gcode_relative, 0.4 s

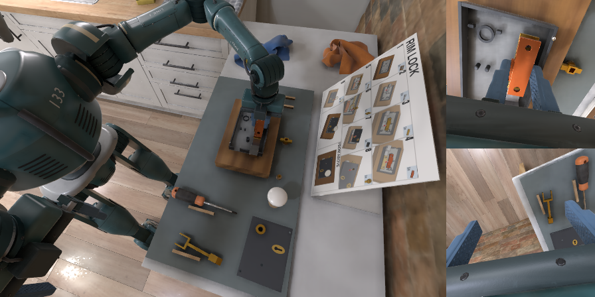R 329 -145 296, 0 1 -100, 0 100 1, 110. L 471 338 90, 0 0 -100, 98 18 0, 27. Base. Camera 577 -42 656, -27 39 -88, 89 44 -7

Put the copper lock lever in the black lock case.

T2 G91 G1 X-0.3 Y0.1 Z-8.2 A0.0 B0.0 C0.0 S0.0
